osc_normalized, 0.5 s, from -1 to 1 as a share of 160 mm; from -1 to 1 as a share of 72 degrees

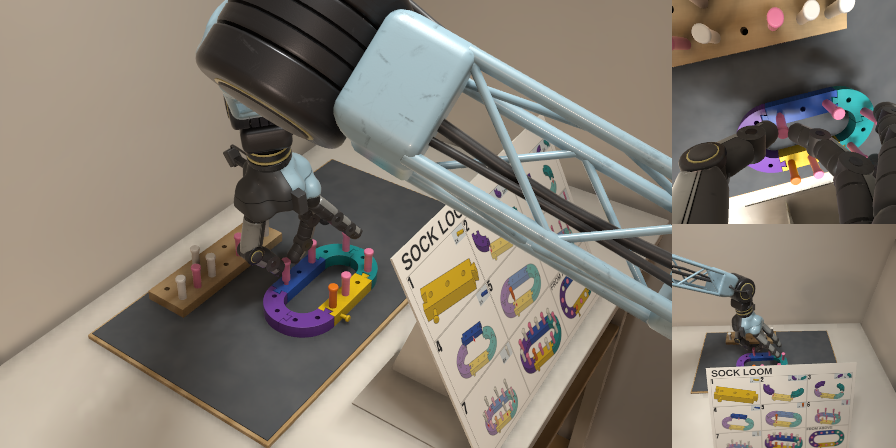R 784 -207 84, -3 -13 -99, -25 -96 13, 9, tips 0 -18 175, 30 100 175, 0 14 178, -30 108 171. Base. Camera 205 522 823, 45 -67 -59, -82 -57 2

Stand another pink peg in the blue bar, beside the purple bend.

[0.001, 0.001, -0.061, 0.000, 0.000, 0.000, 0.86, 0.000, -0.056, 0.019, 0.000, 0.000, 0.000, 0.000, 0.081, 0.031, 0.000, 0.000, 0.000, 0.000, 0.000, 0.000]
